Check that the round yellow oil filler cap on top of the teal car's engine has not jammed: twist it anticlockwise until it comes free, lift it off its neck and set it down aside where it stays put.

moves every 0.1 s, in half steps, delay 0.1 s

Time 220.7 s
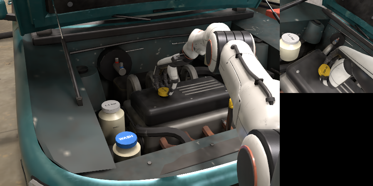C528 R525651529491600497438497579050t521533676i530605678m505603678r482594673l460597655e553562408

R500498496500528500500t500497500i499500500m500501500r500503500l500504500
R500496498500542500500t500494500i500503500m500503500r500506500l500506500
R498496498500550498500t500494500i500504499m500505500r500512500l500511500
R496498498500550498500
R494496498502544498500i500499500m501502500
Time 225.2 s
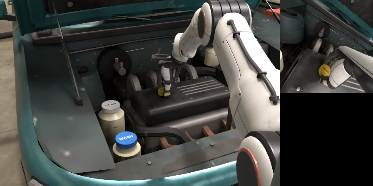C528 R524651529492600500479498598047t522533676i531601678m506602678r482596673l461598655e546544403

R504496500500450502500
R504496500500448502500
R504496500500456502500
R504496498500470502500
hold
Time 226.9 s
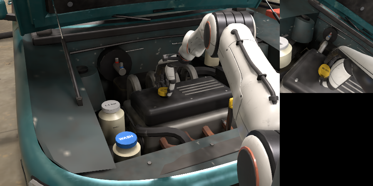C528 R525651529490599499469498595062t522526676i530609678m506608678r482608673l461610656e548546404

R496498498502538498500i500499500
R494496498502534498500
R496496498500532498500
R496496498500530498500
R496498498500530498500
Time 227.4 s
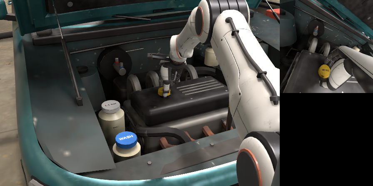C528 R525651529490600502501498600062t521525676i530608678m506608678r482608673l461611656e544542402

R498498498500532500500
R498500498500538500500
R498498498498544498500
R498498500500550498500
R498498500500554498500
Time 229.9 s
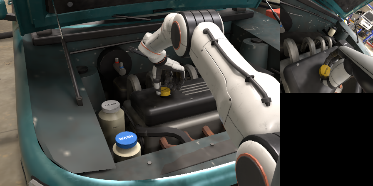C528 R524651530495600507555497583047t521534676i530601678m505602678r482596673l461598655e534544402

R504496498500450500500t503536489i499477494
R504496500502454502500t503532491i499479495m501489497
R504496500502460502500t502530492i499480495
R504496500500466502500t502527493i499481496m500491497
R504496500500468502500t501526493i499482496
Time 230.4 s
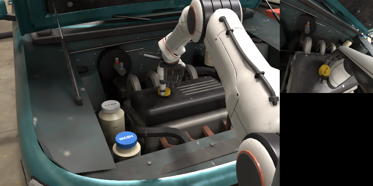C528 R524651529493600504517498599047t522534676i530601678m506602678r482595673l461598655e540541401

R504496500502468502500t501525493i499483496
R504496500502468500500t500524494m501492498
R504494502500466500500t500526494i499482496
R504492500500462502500t500529492i499481495m501491497
R504492500500460502500
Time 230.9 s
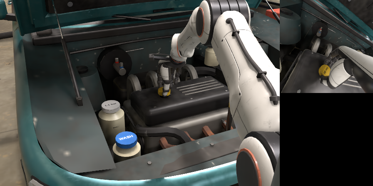C528 R524651529492600501485498599047t523533676i530601678m505602678r482595673l461598655e545543403

R504490502500452502500
R504490502500448502500
R504490502500454502500
R504488500500464502500t500530492
R504490500500480502500
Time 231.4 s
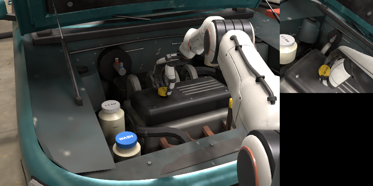C528 R524651529493600497444498583047t522533676i530600678m505601678r482595673l461598655e551557407

Ri499481495
R502496498500500502500
hold
hold
R502488498
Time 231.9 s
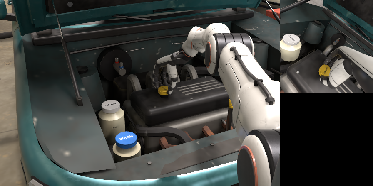C528 R525650529492600496437498578047t522533676i530601678m505602678r482595673l461598655e553564408

R500478498
R491470493
R479470486
R464476477
R458484473
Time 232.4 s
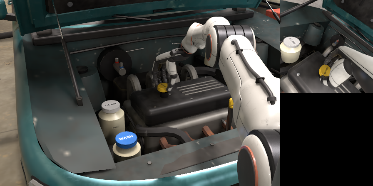C528 R523645528491600496437497578047t521533676i530601678m505602678r482595673l461598655e552557407

R452494472
R452502472
R456512471
R464518477
R475526484
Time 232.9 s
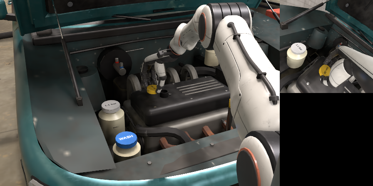C528 R509645520492600496437498578047t520533676i530601678m505602678r482595673l461598655e545544403

R487528491
R494526494
R498520496t503531492m501489497
R500516498
R502514498
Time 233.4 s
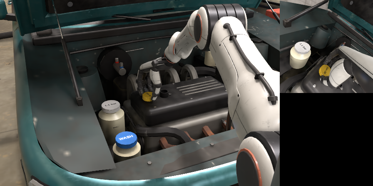C528 R506652518492600496437498578047t521534676i530601678m505602678r482595673l461598655e544546404

R500510498
R500504498
R500502498
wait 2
R500500498t501515497i499490498m500495499
R500496498500498500500t499500500i500499500m500499500
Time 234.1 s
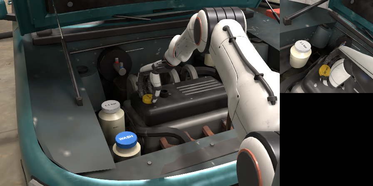C528 R506654518492600496437498578047t521533676i530600678m506602678r482595673l461598655e544548404

Rt500499500i500501500m500501500r500501500l500501500
Rt500499500i500502500m500502500r500502500l500502500
Rt500499500i500502500m500502500r500503500l500503500
R500496498t500498500i500503500m500503500r500504500l500504500
R500490498500502500500t501491500i500508500m500508500r500513500l500513500
R500482498t501487500i499512500m500513500r500515500l501514500
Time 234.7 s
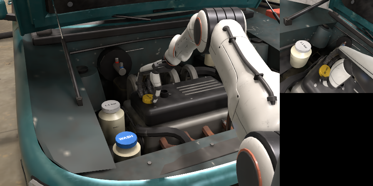C528 R506654518492600496436498577053t520530677i531604678m505605678r482598673l461601655e544548404

R500466496502502500500t501485500i499513500m500514500r500516500l500519500
R502450494506500500500m500508500r500512500
R503438482514500501500m500502500
R506438469522500500500t500499500
R507442461524500500500
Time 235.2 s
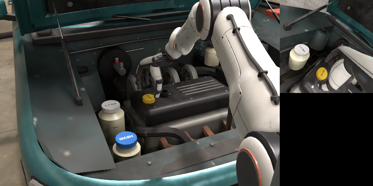C528 R507644517491600502437493578085t521513677i530619678m505620678r482619673l460624655e544537400

R507452459522500500500
R507462461520502499500
R507466463518502499500
R505468464516500501500
R505472465516498501500
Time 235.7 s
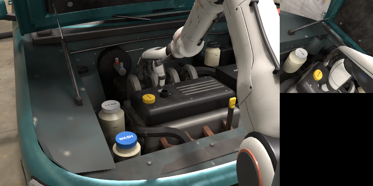C528 R509630508491596526439474575085t521513677i530619678m505619678r482620673l461624655e546514385

R506474467514498499500
R504478472512500499500
R502482478510500499500
R501488484506500500500
R501492492
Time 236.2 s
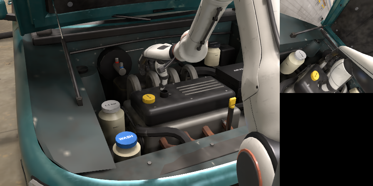C528 R510624502491592538439465571085t521513677i530619678m505619678r482620673l461624655e546507379

R500498496500500500500
hold
hold
hold
hold
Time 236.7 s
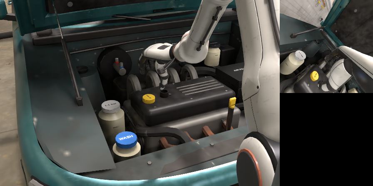C528 R510623501492591540439464571085t521513677i530619678m505619678r482620673l461624655e546507378

hold
hold
hold
hold
hold
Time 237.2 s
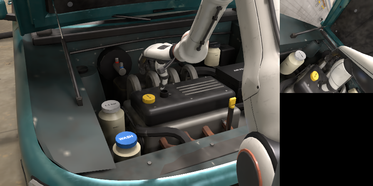C528 R510623501492592539439464571085t521513677i530619678m505619678r482620673l461624655e546507378

done
